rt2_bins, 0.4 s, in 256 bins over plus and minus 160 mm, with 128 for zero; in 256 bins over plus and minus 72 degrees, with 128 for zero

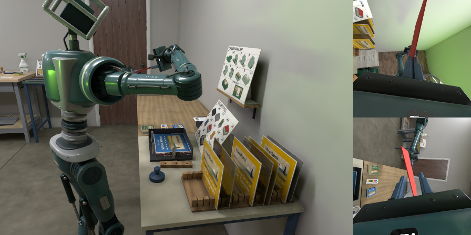R 383 -74 522, 13 95 -30, -17 32 93, 33. L 451 147 442, 4 -94 33, -16 32 93, 2. Base. Camera -345 -983 651, 67 66 -34, 71 -70 4

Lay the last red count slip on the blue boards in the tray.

0 128 128 128 128 128 128 178 128 128 128 128 128 128 255 128 129 131
